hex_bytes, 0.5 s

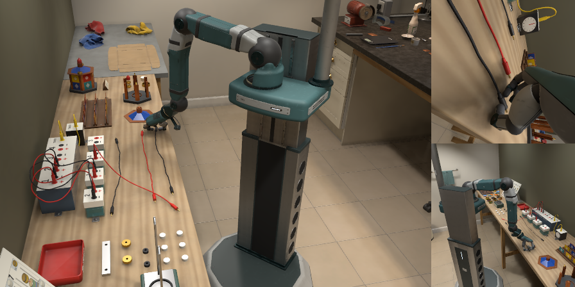R -265 947 1741, -3 84 54, -100 -1 -4, 9, tips 18 30 106, 18 64 107, 6 43 74. Base. Camera 947, 1 50 86, 100 -1 0

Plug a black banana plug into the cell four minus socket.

8078058077FC8077FAF6B7F08347FE8117B9801800800800800800800
